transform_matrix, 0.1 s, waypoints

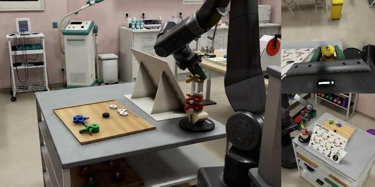R 460 54 222, 22 -61 -76, -94 -34 0, 46. Base. Camera -787 415 528, 95 -9 -29, -10 -100 0
matrix: 0.259 -0.941 0.220 0.460 -0.718 -0.340 -0.608 0.054 0.646 0.000 -0.763 0.222; gripper: 0.046
base: 0.000 0.000 0.000

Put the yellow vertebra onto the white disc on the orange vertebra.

matrix: 0.260 -0.940 0.221 0.460 -0.720 -0.341 -0.604 0.055 0.643 -0.002 -0.766 0.182; gripper: 0.036
